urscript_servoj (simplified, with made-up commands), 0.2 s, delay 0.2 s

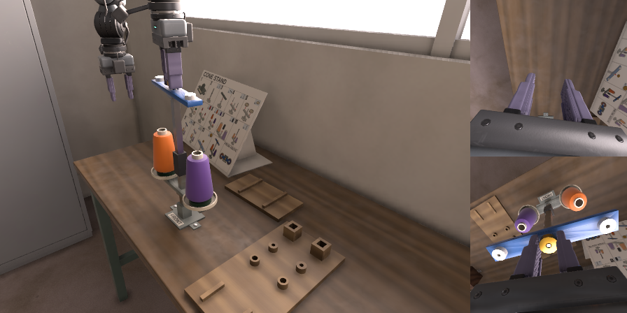R joints 116 -8 -128 122 -42 3 -136, 285 12 371, 0 0 -100, 20 98 0, 27. L joints 82 76 -124 120 -53 -22 30, 282 382 253, 0 0 -100, 99 -13 0, 42. Torso joints 635. Base. Camera -9 -592 528, 54 70 -46, 80 -61 1
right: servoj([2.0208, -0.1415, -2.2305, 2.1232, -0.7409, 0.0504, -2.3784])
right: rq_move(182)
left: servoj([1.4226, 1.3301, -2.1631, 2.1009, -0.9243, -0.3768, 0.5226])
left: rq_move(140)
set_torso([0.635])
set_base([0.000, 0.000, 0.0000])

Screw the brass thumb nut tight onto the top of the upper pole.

right: servoj([1.9236, -0.0744, -2.1527, 2.1127, -0.8794, 0.0169, -1.4747])
right: rq_move(255)
left: servoj([1.4235, 1.3306, -2.1627, 2.1019, -0.9256, -0.3766, 0.5233])
set_base([0.000, 0.000, -0.0001])
